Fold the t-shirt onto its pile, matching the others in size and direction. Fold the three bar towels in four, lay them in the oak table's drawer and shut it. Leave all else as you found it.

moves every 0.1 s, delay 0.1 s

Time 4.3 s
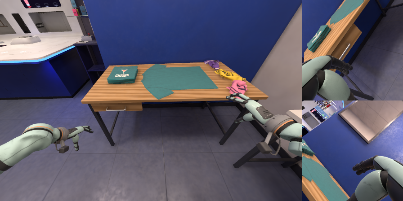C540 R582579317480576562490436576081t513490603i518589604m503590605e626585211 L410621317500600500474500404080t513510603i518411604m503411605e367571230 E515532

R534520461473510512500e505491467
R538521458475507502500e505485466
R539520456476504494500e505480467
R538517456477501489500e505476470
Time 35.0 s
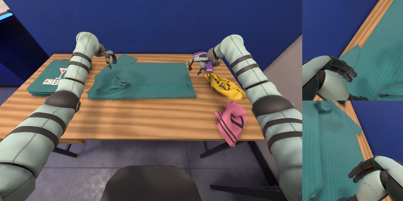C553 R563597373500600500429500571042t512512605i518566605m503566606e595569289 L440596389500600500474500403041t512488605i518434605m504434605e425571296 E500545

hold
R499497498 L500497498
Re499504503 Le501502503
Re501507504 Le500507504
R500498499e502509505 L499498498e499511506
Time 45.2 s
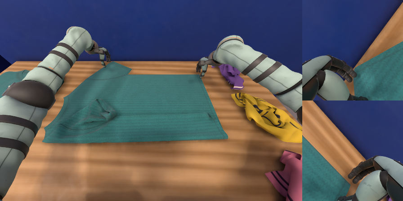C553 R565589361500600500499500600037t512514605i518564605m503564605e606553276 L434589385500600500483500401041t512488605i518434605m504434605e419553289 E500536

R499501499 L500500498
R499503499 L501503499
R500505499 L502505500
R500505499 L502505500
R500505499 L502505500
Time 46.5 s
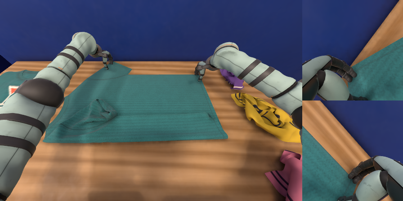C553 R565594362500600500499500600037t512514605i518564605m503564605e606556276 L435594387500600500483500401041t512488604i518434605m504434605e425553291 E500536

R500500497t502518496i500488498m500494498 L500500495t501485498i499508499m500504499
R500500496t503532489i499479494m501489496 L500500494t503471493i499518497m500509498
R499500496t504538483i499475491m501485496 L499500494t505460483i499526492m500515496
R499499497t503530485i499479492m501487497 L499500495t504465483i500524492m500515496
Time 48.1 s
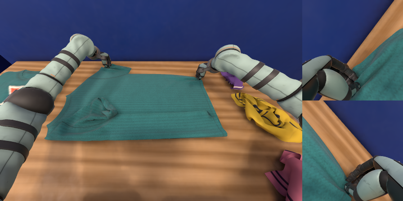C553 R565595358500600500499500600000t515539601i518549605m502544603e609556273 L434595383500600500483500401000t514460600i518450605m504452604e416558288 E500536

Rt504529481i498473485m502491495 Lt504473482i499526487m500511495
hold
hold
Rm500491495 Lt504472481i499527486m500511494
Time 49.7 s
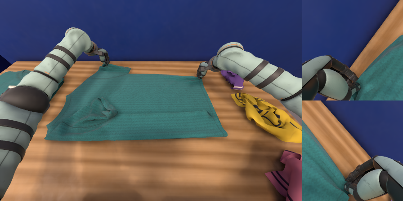C553 R565592356500600500499500600000t515539601i518549605m505543603e610554273 L434588381500600500482500402000t514461601i517450605m503454604e414555287 E500536

R500496499 L500494497
hold
L500498498
hold
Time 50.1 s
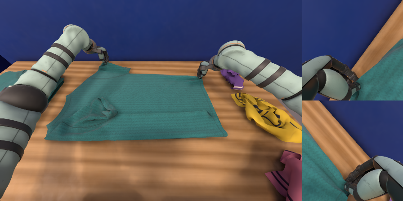C553 R565591356500600500499500600000t515539601i518549605m505544603e610554273 L434586381500600500482500402000t514461601i518450605m503454604e413555287 E500536

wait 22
R500497498 L500493496500501500500
R500495497500499500500 L500488494
R500494496 L500485492500501500500
R500495496500499500500 L500484491
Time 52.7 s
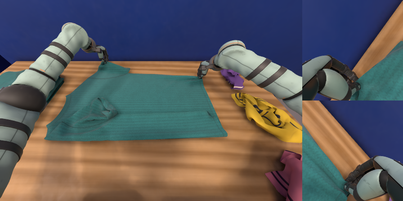C553 R565590356500600500498500600000t515539601i518549605m505544603e610553272 L434584380500600500481500402000t514461601i518450605m503454604e412554286 E500536

R500495496 L500484490500501499500
R500494495500499500500 L500483489500502499500
R500494494 L499482486500502500500
R500494494500499500500 L499483484500502500500
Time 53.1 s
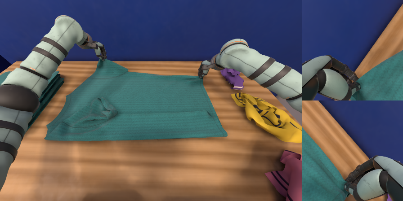C553 R565588354500600500497500600000t515539601i518549605m505544603e612552271 L434577376500600500479500402000t514461601i518450605m503454604e407553284 E500536

R500494493500498500500 L500483482500502500500
R499494493 L500482481499502500500e488493494
R500495493500499500500 L500482479499503500500
R500495492500499500500 L500484477500503500500
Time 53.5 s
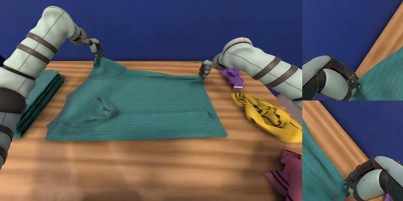C553 R565586352500600500495500600000t516539601i518549605m505544603e613551270 L434569368499600500476500403000t514461601i518450605m503454604e400550281 E500536

R500495491500498500500 L500485474500503499500
R500495490 L499486473499503499500
R500495490500498501500 L499487472499503500500
R501496491 L500488470499504500500
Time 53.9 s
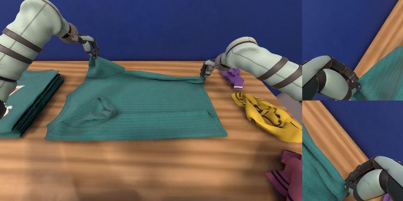C553 R565585348500600500493500600000t516539601i518549605m505544603e616550267 L434564357500600501472501404000t514461601i518450605m503454604e392548275 E500536

R500497491500498500500 L500491469499504499500
R500497490 L500494469499504499500
R500498490499498500500 L499496469499504499500
R500498490499498500500 L499497469499504500500
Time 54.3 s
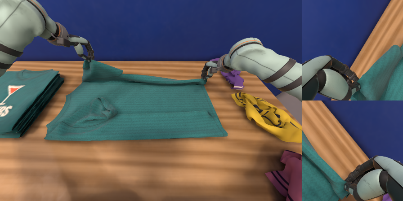C553 R565584344500600500490500600000t516539601i518549605m505544603e618549265 L434561344500600501466501406000t514461601i518450605m503454604e384547267 E500536

R501498490500498500500 L500499470499504500500
R501499491 L500500471499503500500
R500499491500499500500 L500503471499503499500
R500500491500498500500 L500505473499504499500
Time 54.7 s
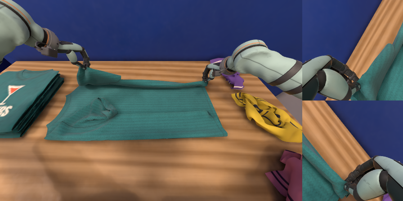C553 R565584341500600500488500599000t516539601i518549605m505544603e620548262 L434561331499600501462501408000t514461601i518450605m503454604e377545258 E500536

R500500492 L500506474499504500500
R500501493500499500500 L500507476499503500500
R501501493500499500500 L499509478e492504485
R501501494500498500500 L499510480500502500500e493503485
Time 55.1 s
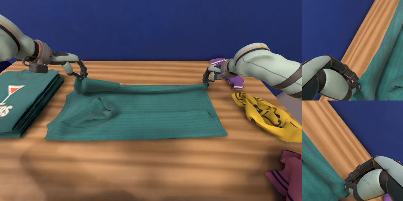C553 R565585337500600500485500599000t516539601i518549605m505544603e621548260 L434565321500600500457500410000t514461601i518450605m503454604e373544250 E500536

R500501494 L500509483500503500500e494501487
R500501494 L500509484
R500501495 L499510486499502500500
R500500496500499500500 L500509488
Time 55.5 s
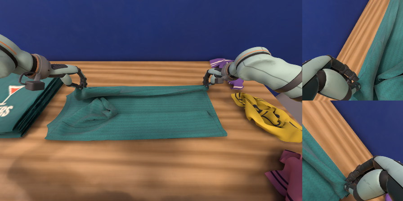C553 R566586335500600500484500599000t516539601i518549605m505544603e622548259 L434570314500600501455500411000t514461601i518450605m503454604e370544244 E500536

R500501497 L500509489
R500501497 L500507491500501500500
L500503494
hold
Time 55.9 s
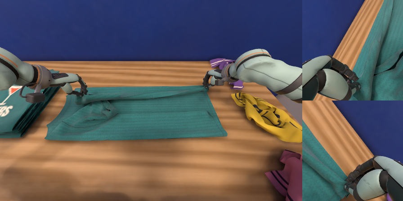C553 R565587334500600500483500599000t516539601i518549605m505544603e623548259 L434574310500600500453500412000t514461601i518450605m503454604e369544240 E500536

L499499499
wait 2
L500498499
hold
L500500498
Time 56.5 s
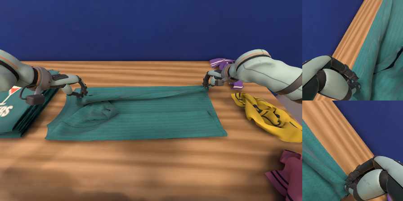C553 R565587334500600500483500599000t516539601i518549605m505544603e623548259 L434574310500600500453500412000t514461601i518450605m503454604e369544240 E500536

R501501498500499500500 L500507495
R501504498500498500500 L500514492500501500500
R500504498 L500519491500502500500
R500504498 L499522492500502500500
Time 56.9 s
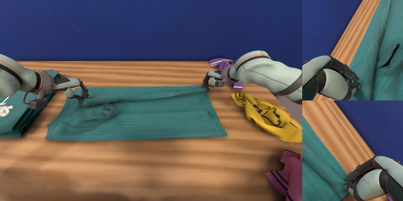C553 R566589334500600500482500598000t516539601i518549605m505544603e623549258 L434579308500600500452500412000t514460601i518450605m503454604e368545238 E500536

R500504498 L499520493
R500504498 L500515495e499514497
L500507497
L500501498
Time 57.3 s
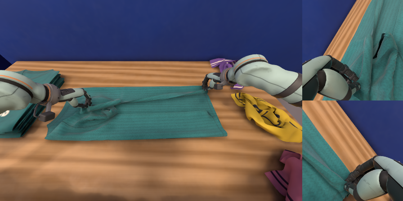C552 R566591334500600500482500598000t516539601i518549605m505544603e623550258 L434588306500600500451500413000t514460601i518450605m503454604e368550236 E500536

R500499499
hold
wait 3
L500499500
hold
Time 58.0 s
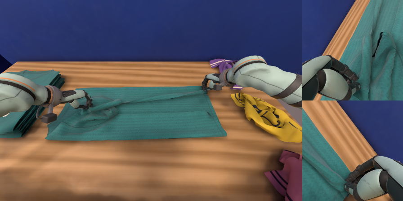C552 R566591334500600500482500598000t516539601i518549605m505544603e623550258 L434588306500600500451500413000t514461601i518450605m503454604e368550236 E500536

hold
L500498499
hold
R500499498t502526483i498475487m499491495 L500499498t503474483i499525487m501509495
R500499497t500513493i498484493m499497498 L500499496t501487494i499516493m501504498
R500499495t498494502i499499499m499506501 L500499494t499506502i500502499m501496501
